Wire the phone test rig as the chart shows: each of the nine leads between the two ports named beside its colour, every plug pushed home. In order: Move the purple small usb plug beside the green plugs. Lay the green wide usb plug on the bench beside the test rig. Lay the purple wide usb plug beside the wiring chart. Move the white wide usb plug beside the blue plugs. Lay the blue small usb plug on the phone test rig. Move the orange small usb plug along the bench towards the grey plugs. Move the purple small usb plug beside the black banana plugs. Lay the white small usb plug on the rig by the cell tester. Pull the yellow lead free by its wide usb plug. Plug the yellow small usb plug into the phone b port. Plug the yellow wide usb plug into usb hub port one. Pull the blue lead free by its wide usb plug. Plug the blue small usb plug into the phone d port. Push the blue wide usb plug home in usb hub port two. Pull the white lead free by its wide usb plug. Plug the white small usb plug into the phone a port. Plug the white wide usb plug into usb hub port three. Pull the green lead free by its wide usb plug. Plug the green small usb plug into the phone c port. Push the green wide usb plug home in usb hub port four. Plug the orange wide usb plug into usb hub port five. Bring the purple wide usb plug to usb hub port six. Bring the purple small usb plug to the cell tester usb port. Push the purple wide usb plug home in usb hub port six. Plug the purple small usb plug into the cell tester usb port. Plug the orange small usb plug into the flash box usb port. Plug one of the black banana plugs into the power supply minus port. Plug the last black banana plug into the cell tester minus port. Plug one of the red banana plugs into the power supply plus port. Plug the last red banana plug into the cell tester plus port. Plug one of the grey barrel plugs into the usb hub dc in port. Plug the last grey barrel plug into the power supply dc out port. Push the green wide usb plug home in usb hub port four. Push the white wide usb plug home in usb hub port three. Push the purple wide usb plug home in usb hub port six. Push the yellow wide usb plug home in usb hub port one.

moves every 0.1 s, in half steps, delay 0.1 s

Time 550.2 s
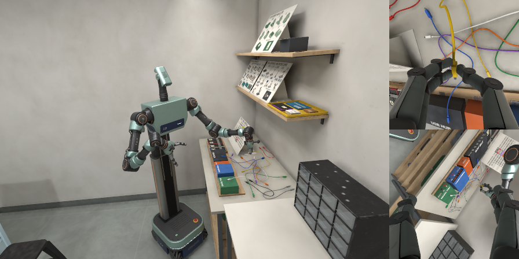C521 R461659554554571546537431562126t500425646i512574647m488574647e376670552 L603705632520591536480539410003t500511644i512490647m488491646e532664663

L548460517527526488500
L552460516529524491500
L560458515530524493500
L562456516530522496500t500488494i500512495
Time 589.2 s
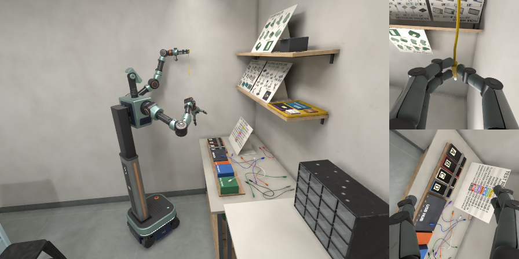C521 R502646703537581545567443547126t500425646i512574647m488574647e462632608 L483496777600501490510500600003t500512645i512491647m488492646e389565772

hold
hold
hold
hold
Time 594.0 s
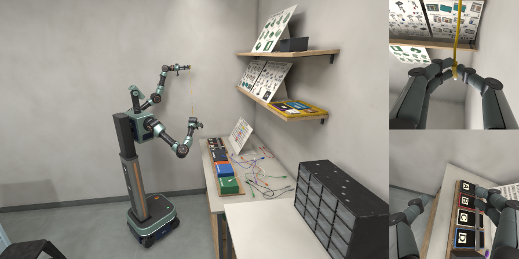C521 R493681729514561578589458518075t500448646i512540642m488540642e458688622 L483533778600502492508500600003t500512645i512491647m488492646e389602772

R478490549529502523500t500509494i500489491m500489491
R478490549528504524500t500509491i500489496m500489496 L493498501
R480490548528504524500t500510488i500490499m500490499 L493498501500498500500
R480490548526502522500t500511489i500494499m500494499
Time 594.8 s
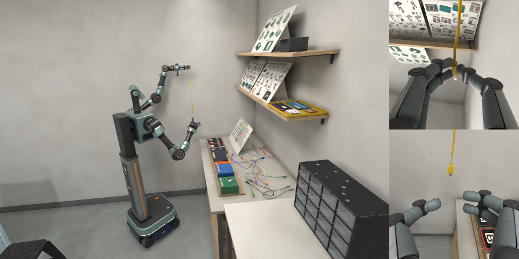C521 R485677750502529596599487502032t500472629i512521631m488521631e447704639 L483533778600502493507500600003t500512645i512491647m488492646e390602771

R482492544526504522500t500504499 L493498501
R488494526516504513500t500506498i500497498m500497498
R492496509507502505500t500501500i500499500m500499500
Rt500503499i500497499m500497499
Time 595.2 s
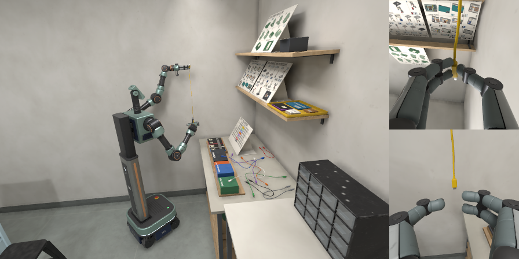C521 R482676758502514599600500498024t500478628i512519630m488519630e438710649 L482533778600502494506500600003t500512645i512491647m488492646e390603771

Rt500500501i500501501m500501501
hold
Rt500500501
R497500500
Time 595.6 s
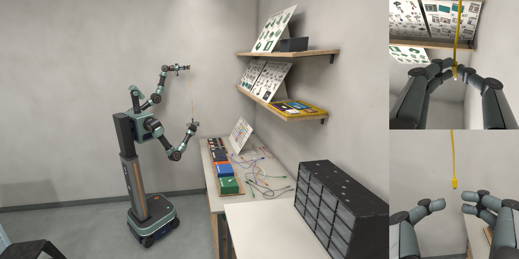C521 R482676757502514599600500498023t500479629i512519631m488519631e437710649 L482533778600502494506500600003t500512645i512491647m488492646e390603771

R497500503i500501500m500501500
hold
hold
hold
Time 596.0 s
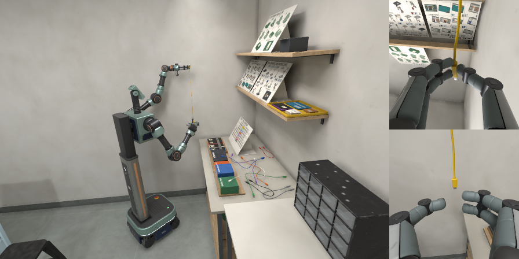C521 R482676758502514599600500498024t500479629i512520631m488520631e437710649 L482533778600502494506500600003t500512645i512491647m488492646e390603771

hold
hold
hold
hold
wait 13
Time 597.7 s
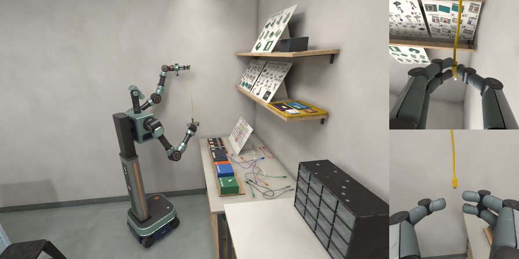C521 R482676758502514599600500498024t500479629i512520631m488520631e437710649 L482533778600502494506500600003t500512645i512491647m488492646e390603771

hold
hold
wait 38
R502494530499494498500
R503490563499488498500
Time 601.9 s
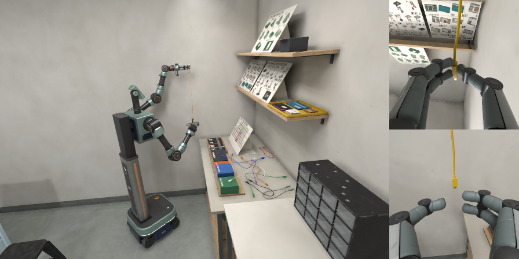C521 R482676758502514599600500498024t500479629i512520631m488520631e437710649 L482533778600502494506500600003t500512645i512491647m488492646e390603771

R501490577499486498500
R499494571497490500500
R497498552497494500500
R495500538499498498500
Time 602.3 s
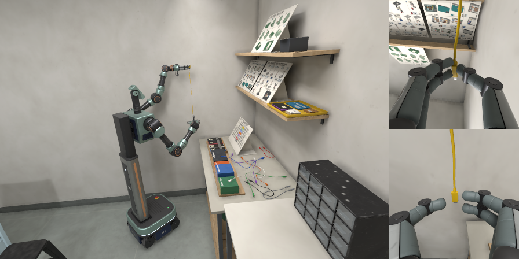C521 R483675773493515599600500507024t500479629i512520631m488520631e438709668 L482533778600502494506500600003t500512645i512491647m488492646e390603771

R494502531
R496502529
R497500521
hold
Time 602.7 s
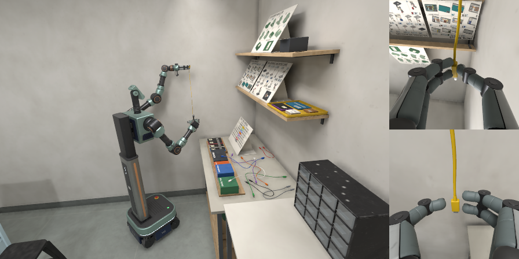C521 R483676780493516598600499508024t500479629i512520631m488520631e436707676 L482533778600502494506500600003t500512645i512491647m488492646e390603771

hold
hold
hold
hold
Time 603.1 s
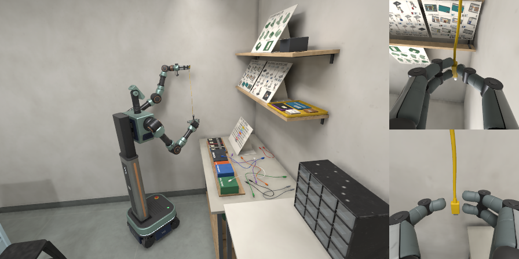C521 R482676781493516598600499508024t500479629i512520631m488520631e435707677 L482533778600502494506500600003t500512645i512491647m488492646e390603771

R499498498
hold
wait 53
Rt500502500i500498500m500498500
Rt500505500i500495500m500495500
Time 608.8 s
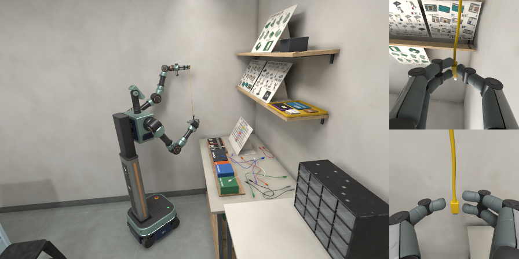C521 R483676780493516598600499507024t500479629i512520631m488520631e435707677 L482533778600502494506500600003t500512645i512491647m488492646e390603771

Rt500505500i500495500m500495500
Rt500504500i500495500m500495500
Rt500503500i500495500m500495500
Rt500503500i500495500m500495500
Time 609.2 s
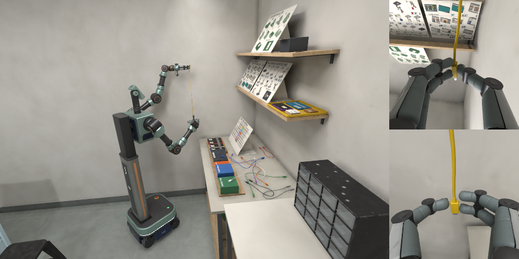C521 R483676780493516598600499507013t500484629i512515631m488515631e435707677 L482533778600502494506500600003t500512645i512491647m488492646e390603771

Rt500503500i500495500m500495500
Rt500501500i500495500m500498500
Rt500499500i500495500m500500499
Rt500502499i500498499m500497499
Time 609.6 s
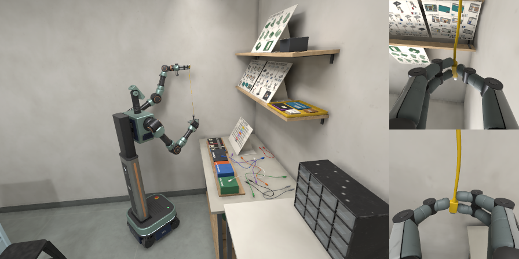C521 R483676780493516598600499507008t500485630i512510631m488511631e435707677 L482533778600502494506500600003t500512645i512491647m488492646e390603771

Rt500505497i500498498m500496498
hold
Rm500496498
hold
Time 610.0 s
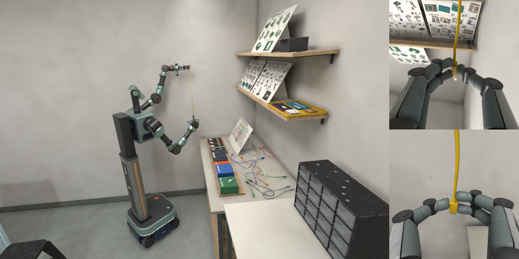C521 R483676780493516598600499507007t500486629i512509631m488511631e435707677 L482533778600502494506500600003t500512645i512491647m488492646e390603771

hold
Rt500505498i500497498m500495498
Rt500508496i500494497m500492497
Rt500512493i500491495m500490494
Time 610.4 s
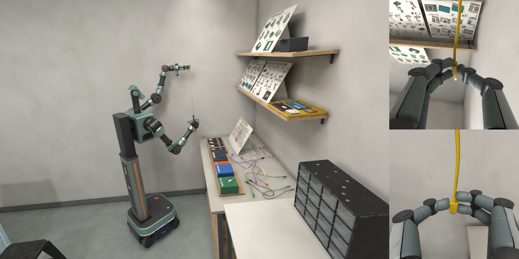C521 R483676780493516598600499507006t500486629i512509630m488511631e435707677 L482533778600502494506500600003t500512645i512491647m488492646e390603771

Rm500490494
hold
Rm500490495
hold
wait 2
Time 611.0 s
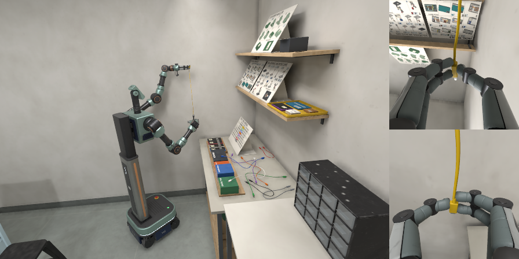C521 R483676780493516598600499507005t500487629i512508630m488510631e435707677 L482533778600502494506500600003t500512645i512491647m488492646e390603771

R497512497493494488500 L491536489504506502500
R498526494484488477500 L485572479507514505500
R501534494478486474500 L481590480506518508500t500487494i500511495m500511495
R501534494477486472500 L472590482508518506500t500485492i500513494m500512494
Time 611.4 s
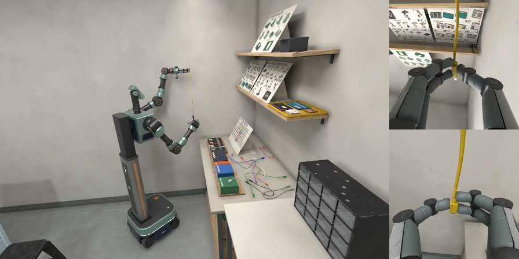C521 R482680780490524597599490513005t500487629i512508630m488510631e437706677 L480542775599504488512498599003t500512645i512491647m488492646e393611773

R499532493480484473500 L460586484508514504500t500483492i500514494m500514494
R499532490480484473500 L452584486508512504500t500482491i500515493m500514493
R503532487479484471500 L447580489508510504500
R504534486478484474500 L446580495507508502500
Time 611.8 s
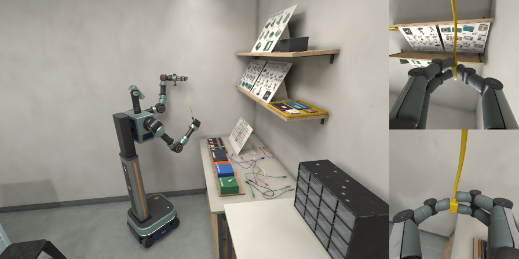C521 R483688778486540590593474527005t500487629i512508630m488510631e440704679 L473561772597508479522493597002t500511645i512491647m488492646e397630775

R506534485478484474500 L445582499507506502500
R508534485478484474500 L446580501
R507534484478484474500 L447578502504502502500
R509532482477482475500 L446580504506502501500
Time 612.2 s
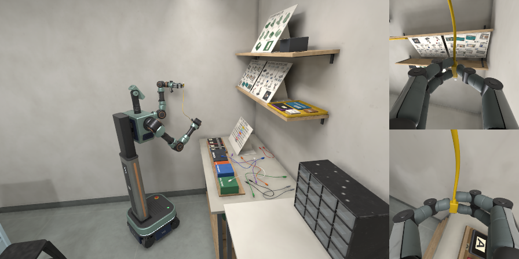C521 R485696775485557581582462543005t500487629i512508630m488510631e441702681 L462578772597509476524489596002t500511645i512491647m488492646e396648775

R510532481477482475500 L447580505504500502500
R510532481477482475500 L448582507503498500500
R510532481478482477500 L451580507501496502500
R512530480476482478500 L454582507500496503500
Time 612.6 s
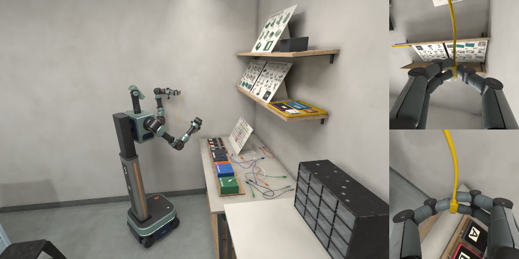C521 R488704771486572568568457559005t500487629i512508630m488510631e443700684 L451595774597510478523487596002t500511645i512491647m488492646e392665775

R512530477475480476500 L458584506498496504500
R512528477475480476500 L461588506498494504500
R512530477476480478500 L464588507495494504500
R512528477476480478500 L468590508494494505500t500488495i500511496m500510496
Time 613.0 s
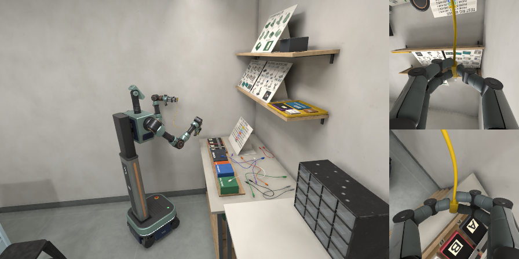C521 R491711766490584553551458575005t500487629i512508630m488510631e443698687 L443614775598512482520489597002t500511645i512491646m488492646e384682772

R513526478475480479500 L472590507492494506500
R513524478475480479500 L475590508492492506500
R513522478476478481500 L481588508489492506500
R512524477476478481500 L485592507488494507500
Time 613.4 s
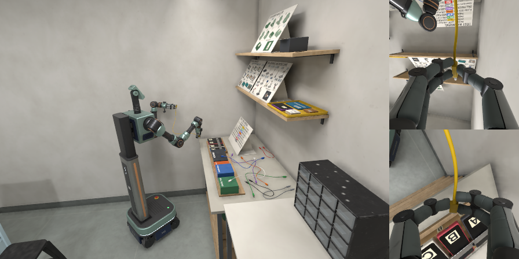C521 R494717761497593537533466588005t500487629i512508630m488510631e442696691 L437633778598515486515495599003t500512645i512491647m488492646e370698767

R513522478476478481500 L487590506488494507500
R513520478475478479500 L485594507486494509500
R513516481476478481500 L487590506486494509500
R513516481476478481500 L487592506486492509500
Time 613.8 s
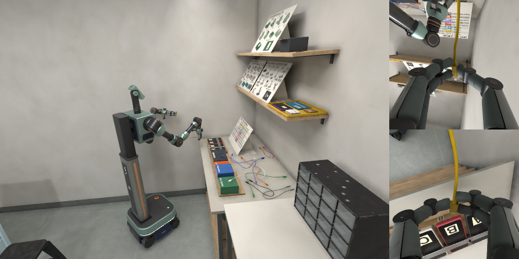C521 R497722756505598520514479597005t500487629i512508630m488510631e440695694 L435653779598519489510506599003t500512645i512491647m488492646e354710759

R513516481476476481500 L487594506486492509500
R513514481477476482500 L485594504486492509500
R513512484477478482500 L483590501486492509500
R514512486477478482500 L482592500488492510500
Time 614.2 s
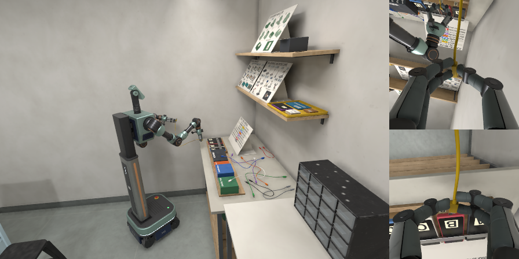C521 R501726752516599505495495600005t500487629i512508630m488510631e438695697 L432673781597524492504516599003t500512645i512491647m488492646e338717749

R515522490484484487500 L480590498488492510500
R515534493491490492500 L479588497488490510500
R515546496 L475590495488490510500
R514546498 L475582495489492509500
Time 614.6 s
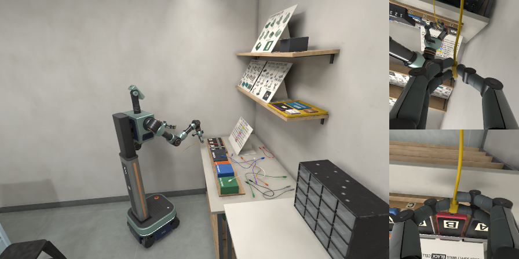C521 R504732750524597497484507599004t500487629i512508630m488510631e436695698 L428693781595531496496525597003t500512645i512491647m488492646e324718739

R509530498 L483552496494494508500
L493518498498498504500
hold
hold
